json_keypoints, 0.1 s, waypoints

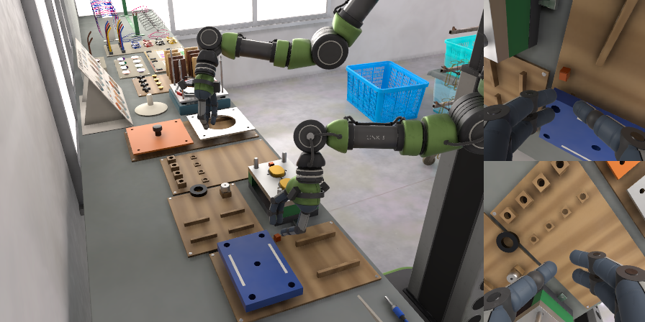R 606 -396 166, 0 0 -100, -57 -82 0, 15, tips 0 -17 146, 12 14 146, -12 15 146. L 548 25 69, 36 -25 -90, -16 93 -32, 18, tips 0 18 145, 12 -17 146, -12 -17 146. Base. Camera 888 746 737, -28 -81 -52, -94 34 -3
{"right": {"points": [606.1, -396.3, 286.4, 615.8, -381.7, 166.4, 596.1, -410.1, 166.4], "thumb": [0.0, -16.7, 145.8], "index": [11.5, 14.4, 146.1], "middle": [-11.5, 15.4, 146.4]}, "left": {"points": [504.5, 54.5, 177.3, 544.6, 42.5, 63.2, 550.8, 6.9, 75.5], "thumb": [0.0, 18.2, 145.3], "index": [11.5, -16.9, 146.3], "middle": [-11.5, -17.1, 146.2]}, "base": [0.0, 0.0, 0.000]}

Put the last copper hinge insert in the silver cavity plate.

{"right": {"points": [606.3, -396.2, 286.2, 615.1, -382.1, 166.2, 595.2, -410.1, 166.3], "index": [11.5, 14.7, 146.2], "middle": [-11.5, 15.5, 146.4]}, "left": {"points": [527.2, 25.6, 171.2, 546.6, 26.2, 51.3, 538.9, -11.4, 56.1], "thumb": [0.0, 18.5, 145.4], "index": [11.5, -17.2, 146.4], "middle": [-11.5, -17.4, 146.3]}, "base": [-0.1, 0.5, 0.000]}
